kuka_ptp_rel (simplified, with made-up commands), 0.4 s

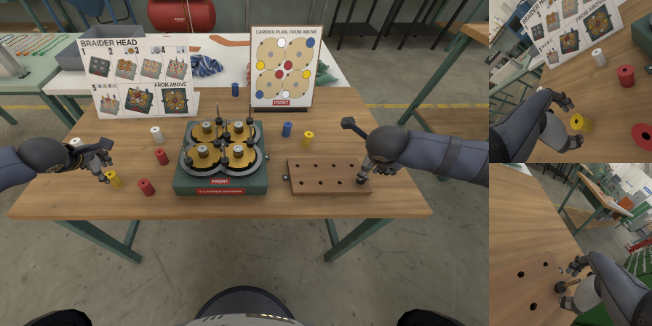R joints 86 66 -103 119 46 -92 115, 479 -369 80, -1 0 -100, 53 -85 0, 45, tips 15 17 124, 24 76 126, 6 77 125, -10 40 66, -21 39 59. L joints 81 83 -99 116 45 -58 72, 486 422 75, 0 0 -100, -93 -38 0, 54, tips 15 -13 124, 24 -81 126, 7 -81 125, -10 -40 66, -21 -39 60. Torso joints 688. Base. Head 0 52. Camera 126 0 573, 62 0 -78, 0 -100 0

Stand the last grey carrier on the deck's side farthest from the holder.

R: PTP_REL {A1 -0.79, A2 -0.25, A3 -0.29, A4 -0.38, A5 -0.70, A6 0.60, A7 0.50}
R: GRIP(44.6)
L: GRIP(54.1)
